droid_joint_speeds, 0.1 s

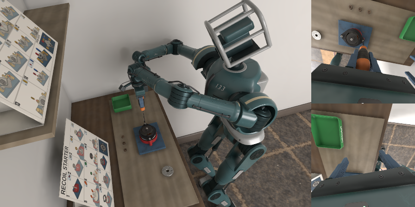R joints 53 74 -44 108 -97 102 -80, 404 -399 161, 1 0 -100, -94 -33 -1, 92. L joints 111 -18 -105 53 117 -87 67, 456 -151 238, 2 2 -100, -2 -100 -2, 29. Torso joints 403. Base. Camera 523 754 1030, -12 -74 -67, -97 24 -10

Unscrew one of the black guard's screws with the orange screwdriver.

[0.00, -0.01, 0.00, -0.01, -0.01, 0.00, 0.00, 0.16, -0.12, 0.07, 0.21, 0.10, -0.28, -0.02, -2.12, 1.00, 0.002, 0.000, 0.000, 0.00]
